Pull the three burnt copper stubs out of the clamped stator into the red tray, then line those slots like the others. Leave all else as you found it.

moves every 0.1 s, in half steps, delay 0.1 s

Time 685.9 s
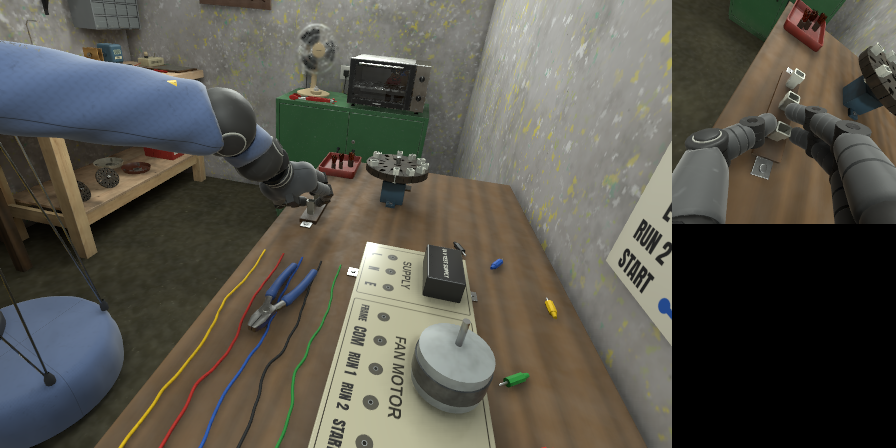C530 R493591433529561574590457500011t500480677i515510678m485517678e373510321

R498494502t500507497i500498498m500495498
R498484502t500509497i500497498m500493498
R498470500t500507498
R498454500
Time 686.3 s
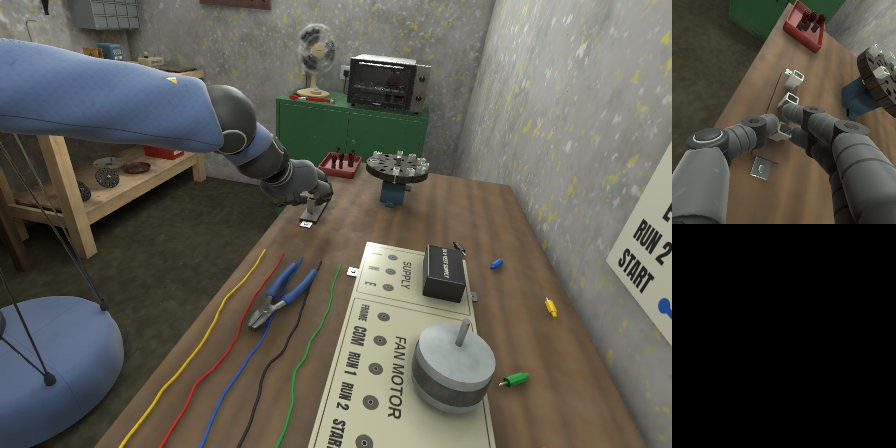C530 R493590433529561574590457500006t500483676i515507676m485517678e373510321

R498440502m500491497
R502424506498498500500t500506498
R507414510e520466495
R519408523e532470508
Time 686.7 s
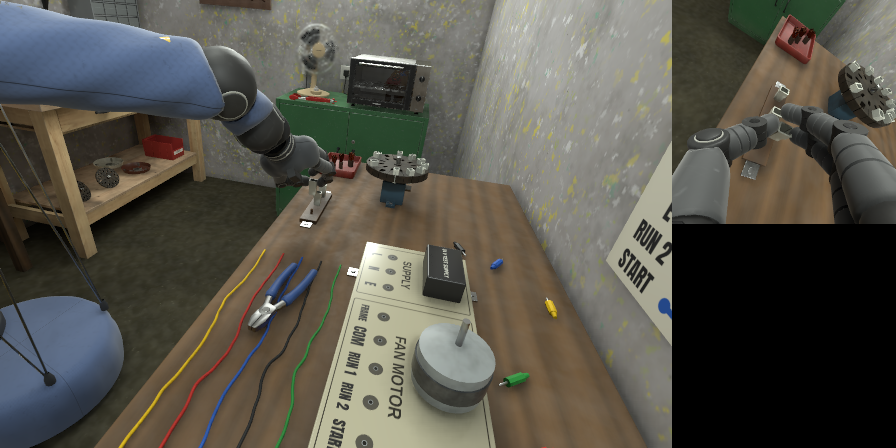C530 R494577434529562573590457501005t500483676i515505676m485517678e374506319

R532412538
R549436557500498502500
R562464570
R568484578
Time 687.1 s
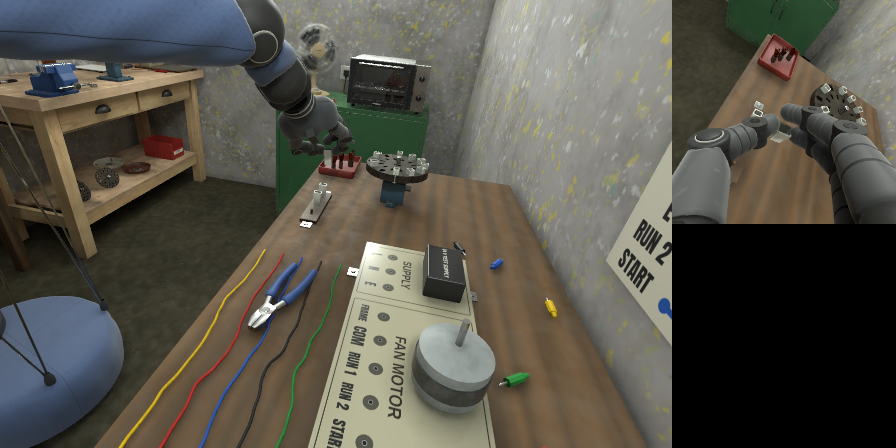C530 R503562442528562574591458501005t500484676i515505676m485517678e382502323

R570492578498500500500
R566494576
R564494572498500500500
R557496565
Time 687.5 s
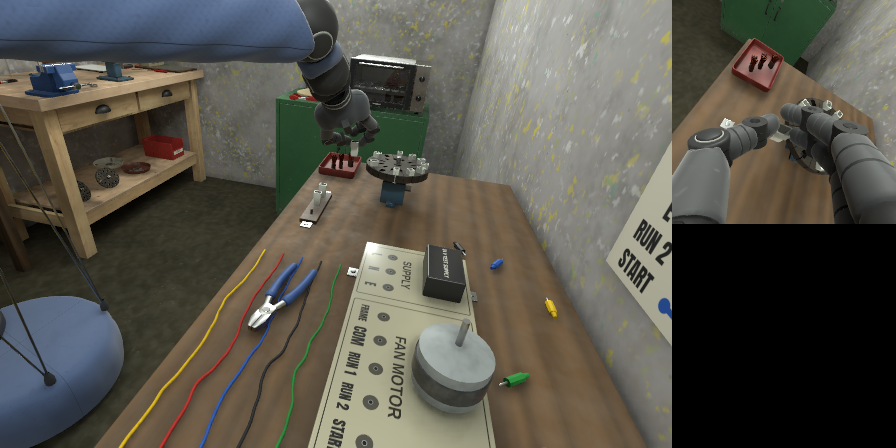C530 R518561457527562574591459502005t500484676i515505676m485517678e396505342

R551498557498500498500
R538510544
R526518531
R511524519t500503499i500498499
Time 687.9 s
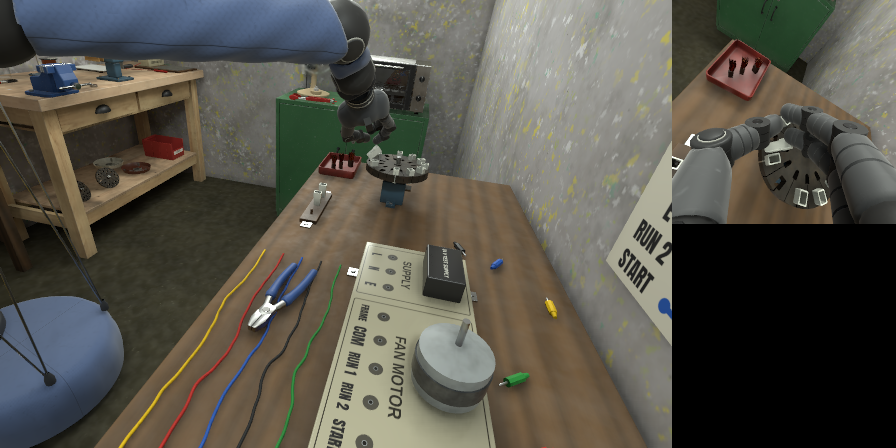C530 R528563468526562574591458503000t500488674i515505676m485510676e406504358

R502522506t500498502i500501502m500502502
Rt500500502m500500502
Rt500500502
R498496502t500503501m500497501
